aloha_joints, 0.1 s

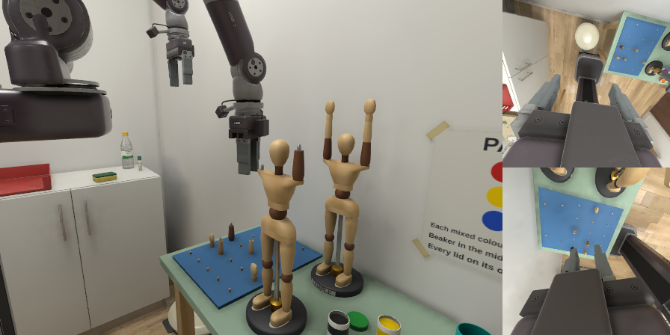R joints 11 15 53 86 -1 26 57, 404 -255 265, 0 0 -100, -92 -39 0, 31. L joints -14 11 5 109 0 56 14, 401 104 490, 0 0 -100, 0 -100 0, 94. Torso joints 855. Base. Camera 24 -757 400, 60 77 -21, 79 -61 0
[-0.245, 0.191, 0.080, 1.896, -0.001, 0.975, 0.246, 1.00, 0.187, 0.258, 0.933, 1.504, -0.009, 0.448, 0.993, 0.33, 0.855, 0.000, 0.000, 0.000]

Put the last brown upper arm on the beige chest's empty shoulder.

[-0.245, 0.195, 0.070, 1.898, 0.000, 0.980, 0.245, 1.00, 0.075, 0.369, 0.978, 1.404, -0.009, 0.393, 1.114, 0.33, 0.853, 0.000, 0.000, 0.000]
